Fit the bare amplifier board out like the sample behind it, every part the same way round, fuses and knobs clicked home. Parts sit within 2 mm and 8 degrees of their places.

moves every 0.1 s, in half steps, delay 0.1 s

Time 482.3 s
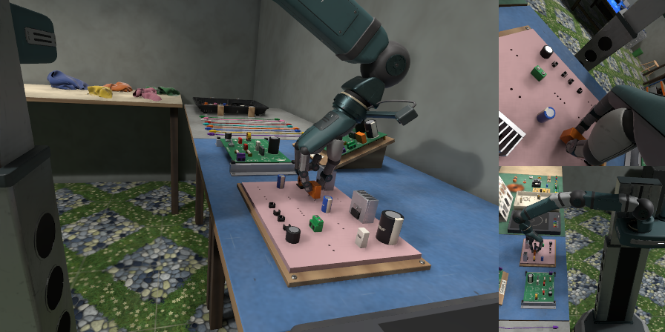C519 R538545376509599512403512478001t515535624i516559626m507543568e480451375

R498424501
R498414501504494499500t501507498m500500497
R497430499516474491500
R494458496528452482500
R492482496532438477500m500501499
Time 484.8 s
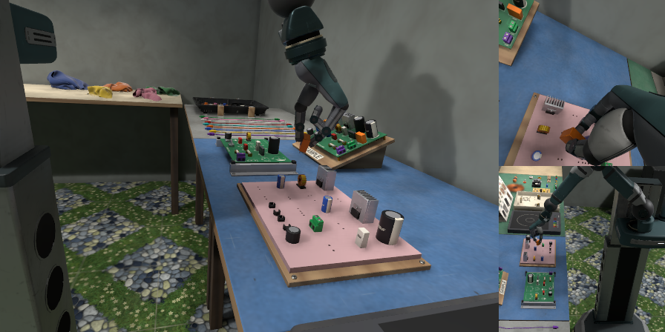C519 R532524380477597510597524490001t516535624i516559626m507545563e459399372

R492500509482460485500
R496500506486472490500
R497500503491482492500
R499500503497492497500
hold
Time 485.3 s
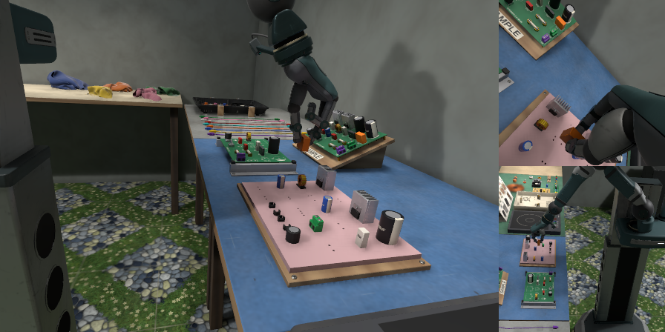C519 R531524381490599489597512520001t516535624i516559626m507545563e457397373

R500500500500500500500
hold
B501500500
B508500500
B521500499
B537500498
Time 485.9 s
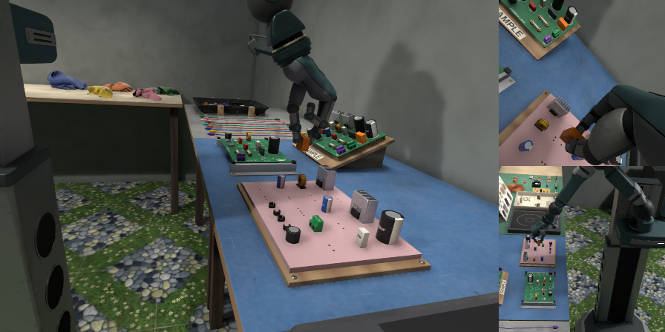C519 R531524382491599489597512521001t516535624i516559626m507545563e456397377

B549500498
B556500498
B559500497
B558500497
B552500497
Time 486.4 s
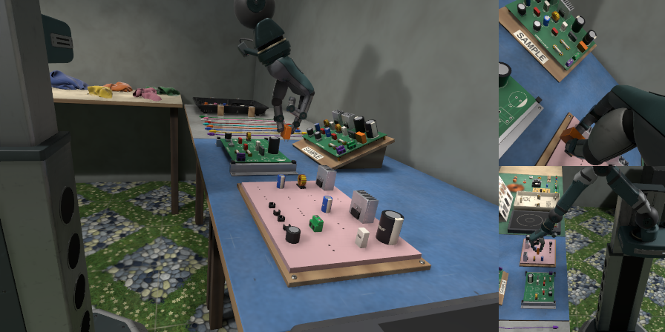C519 R524524408491599489597512520001t516535624i516559626m507545563e450397404

B540500498
B526500498
B512500499
hold
hold
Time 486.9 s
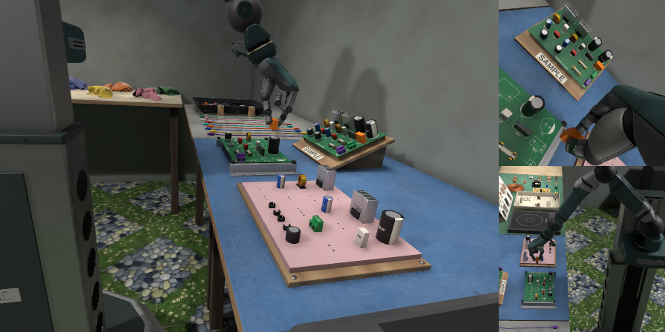C519 R521524422491599489597511520001t516535624i516559626m507545563e447397416

hold
hold
R497500503499498498500
R493500504501498496500
R485506511499496492500
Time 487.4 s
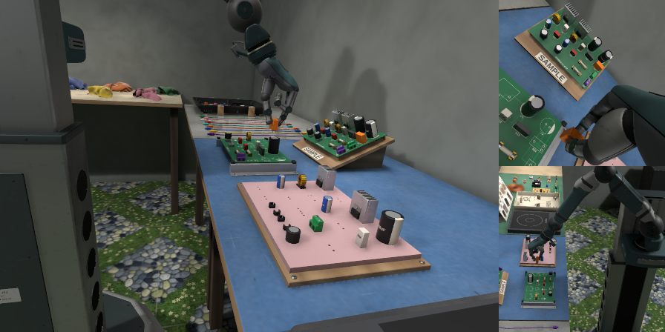C519 R521524422492599488597511520001t516535624i516559626m507545563e447397416

R480516517498494488500
R485540513499494490500
R494562506
R499564503
R501554502
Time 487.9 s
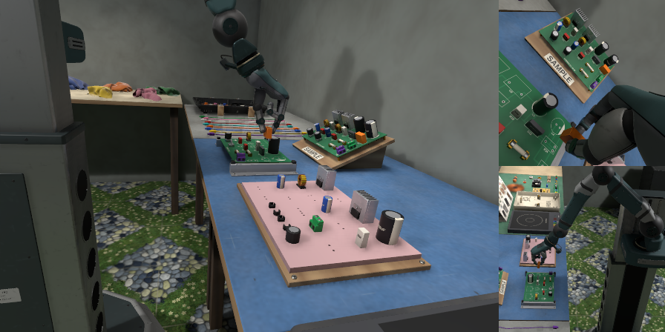C519 R518532425499599488597504524001t516535624i516559626m507545563e450401417

R500538500
R500524500
R500512500
R500506500
hold
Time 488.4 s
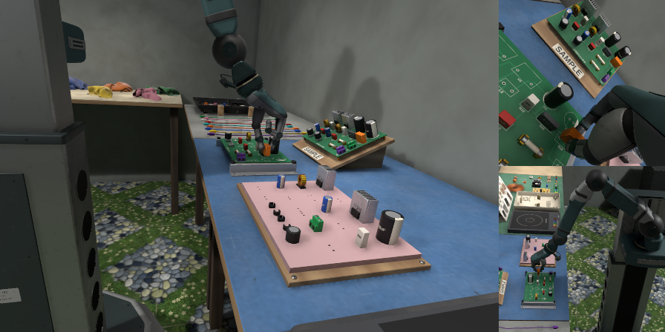C519 R518541425499599488597504524001t516535624i516559626m507545563e455407418

hold
hold
R502504499499498503500t500507498
R502506499497498505500
R502504499
R502500499
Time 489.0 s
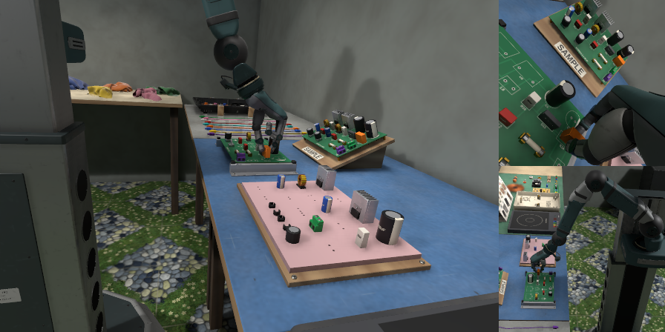C519 R518542425497599487597506525001t516535624i516559626m507545563e456408418

hold
hold
hold
R500500500502502499500
hold
R500502500502502499500
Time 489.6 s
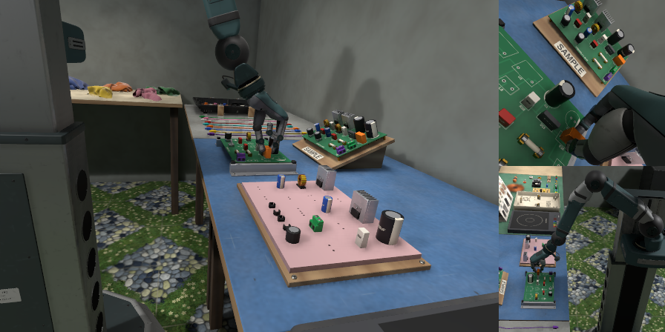C519 R518543425497599488597506524001t516535624i516559626m507545563e456408418

R500504500
R500504500
R500504500
hold
hold
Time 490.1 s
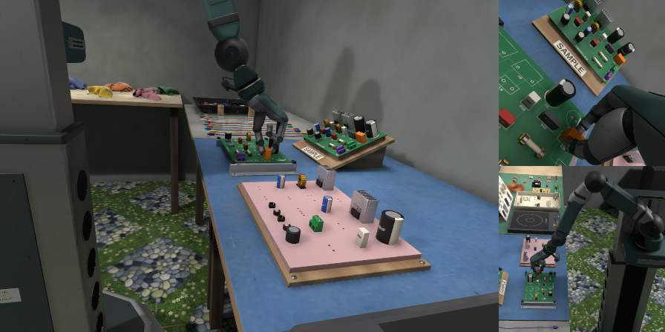C519 R518543425497599488597506523001t516535624i516559626m507545563e456409418

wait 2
R500502500
R500504500
R500504500t500505498i500494498
Rt500502499i500498499
Rt500499500i500501500
R500500500t500497500i500503500
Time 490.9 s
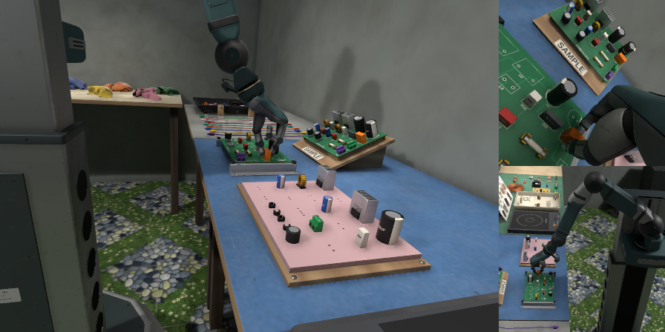C519 R518544425497599488597506523003t516534624i516560625m507545563e456410418

Rt500496500i500504500
hold
Rm500500502
Rm500500504
Rt500499500m500497506
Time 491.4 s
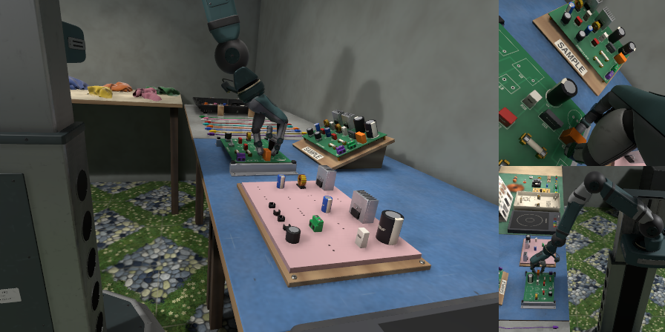C519 R518544425497599488597506523008t516531624i516564626m507544564e456410418

R500492500m499499507
R498482501
R498468501m499501504
R499458504m500500502
R504454526504502499500m500500502
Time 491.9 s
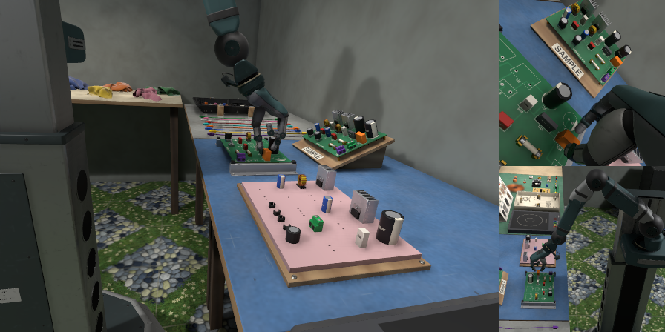C519 R518539425497599488597506523008t516530624i516564626m506543572e455407418

R506458551510502497500m500500502
R508476569513504496500
R508492575513504496500
R508498569513504496500
R506500557511504496500
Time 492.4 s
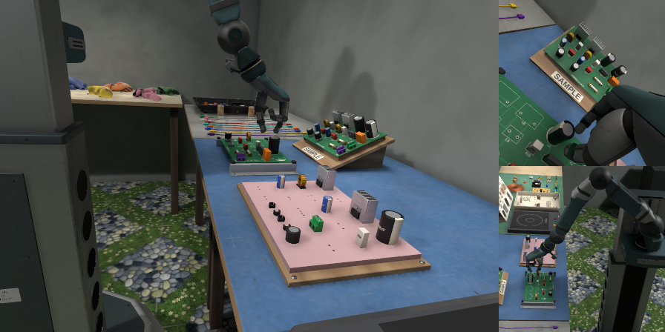C519 R520533440500600497598501521008t516530624i516564626m506543574e451403423

R502500539508502498500
R502500527506500498500
hold
R499500504
R498500501500500500500
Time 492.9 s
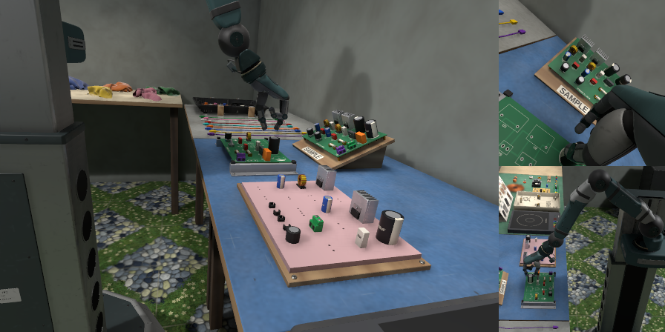C519 R521533448502600503598498519008t516530624i516564626m506543574e451404427

hold
R501500502 B499500499
B493500500
B482500501
B468500502
B455500502
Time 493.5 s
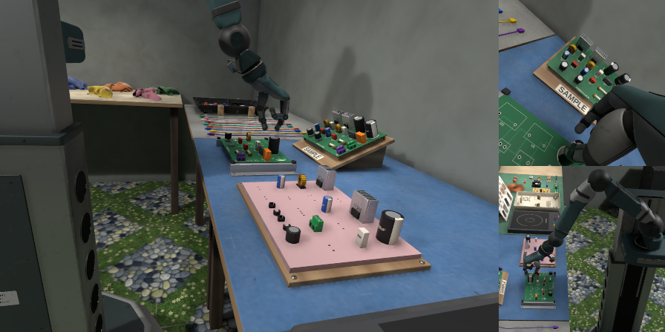C519 R522533444502600502598498520008t516530624i516564626m506543574e452404421

B446500502
B439500503
B436500503
B435500503
B438500503
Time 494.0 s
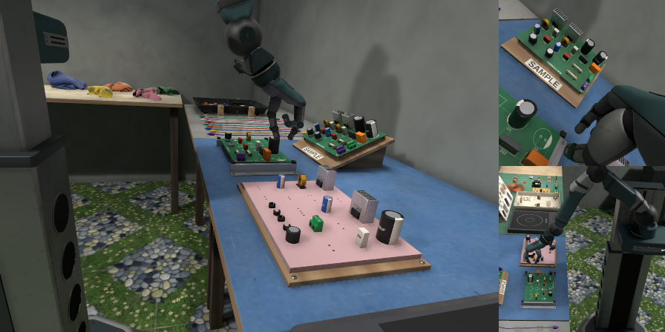C519 R528533418502600503598498520008t516530624i516564626m506543574e458404397

B444500503
B453500503
B464500502
B477500501
B490500501
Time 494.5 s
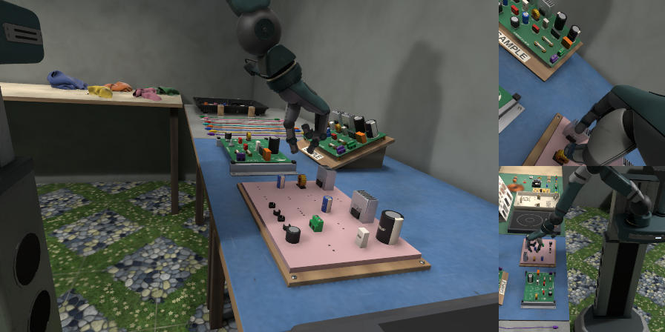C519 R534533392501600503598498521008t516530624i516564626m506543574e464404371

hold
hold
hold
hold
hold
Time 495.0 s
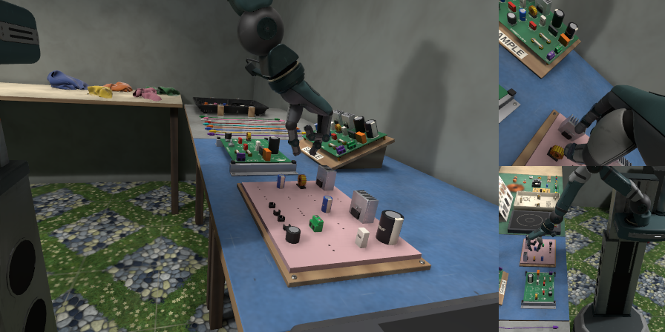C519 R535533391502600503598498521008t516530624i516564626m506543574e465404369

hold
R499506498
R499514496
R501528496
R501540497
